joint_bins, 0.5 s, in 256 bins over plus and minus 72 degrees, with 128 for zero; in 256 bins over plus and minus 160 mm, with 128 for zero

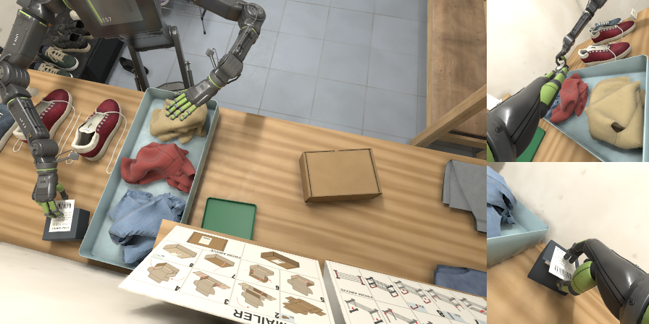R joints 64 39 -77 63 11 -30 73, 730 -312 85, 47 -4 -88, 87 -10 48, 45, tips 15 17 125, 24 77 125, 6 77 125, -10 40 66, -22 39 59. L joints 38 61 -32 104 108 -62 -46, 458 218 184, 11 -29 -95, -33 89 -31, 29, tips 56 -104 74, 27 -144 97, 4 -153 102, -18 -145 98, -40 -123 85. Torso joints 430. Base. Camera 1027 327 1078, -34 4 -94, 16 99 -1

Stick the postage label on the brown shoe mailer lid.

127 129 129 131 127 126 129 77 128 135 128 128 121 128 128 122 128 128 128 128 128 128 128 128 128 128 128 128 128 128 78 128 128 128 128 128 128 128 128 128 128 128 128 128 128 128 128 128 128 128
